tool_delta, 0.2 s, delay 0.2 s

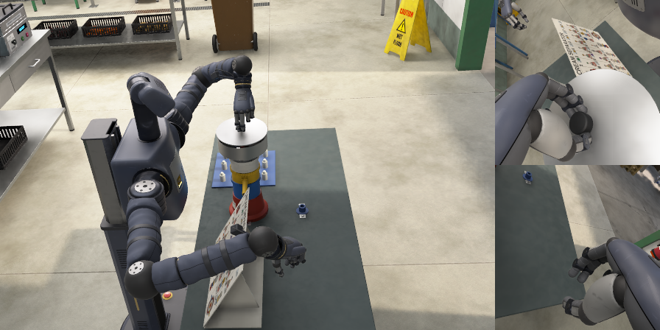R 29 1033 1027, 1 100 4, 61 -4 79, 27, tips 15 26 124, 24 67 125, 6 68 125, -10 40 66, -21 39 59. L -93 943 1678, 0 100 5, 3 -5 100, 24, tips 14 -25 124, 24 -64 125, 6 -64 125, -10 -43 56, -22 -42 51. Base. Camera 1336, -4 55 83, 100 7 0

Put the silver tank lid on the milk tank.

R500500500500500500499t500499500i500500500r500500499l500500499 L500496508501500500484t502482495i498510497m500509497r500500500l500500500
